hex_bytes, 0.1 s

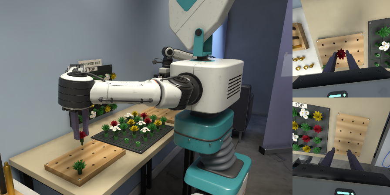R 128 319 1310, -1 100 0, 52 0 85, 53. L -267 375 822, -1 100 -1, 52 1 85, 38. Base. Camera 489, 0 25 97, 100 0 0

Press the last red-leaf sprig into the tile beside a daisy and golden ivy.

80080080080080080096C7A79067FE800800800B92800800800
